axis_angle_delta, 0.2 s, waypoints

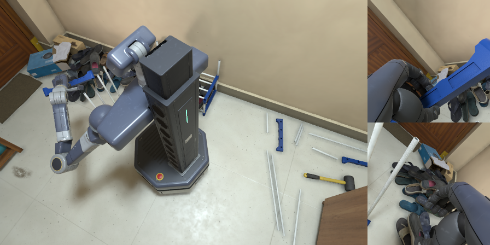R 542 -200 501, 14 5 -99, 95 29 15, 50, tips 15 14 124, 22 79 125, 4 79 125, -12 80 122, -27 82 109. L 560 172 660, 43 -21 -88, -79 38 -48, 22, tips 15 -29 124, 20 -65 125, 4 -65 125, -13 -65 122, -28 -62 109. Base. Camera -466 295 1586, 35 -33 -88, -75 -66 -5

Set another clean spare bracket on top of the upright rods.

right position: 0.0 0.1 0.0; rotation: 0.39 -0.61 0.69 0.7; gripper: 5.0; thumb: 0.0 -0.1 0.0; index: 0.0 0.0 0.0; middle: 0.0 -0.1 0.0; ring: 0.0 0.0 0.0; little: 0.0 0.0 0.0
left position: 0.1 0.0 -0.1; rotation: -0.04 0.73 0.68 0.7; gripper: 0.7; thumb: 0.0 -1.9 -0.6; index: 0.0 1.1 -0.3; middle: 0.0 0.7 -0.3; ring: 0.1 0.2 0.0; little: 0.0 0.0 0.0
base: 0.0 0.0 0.0
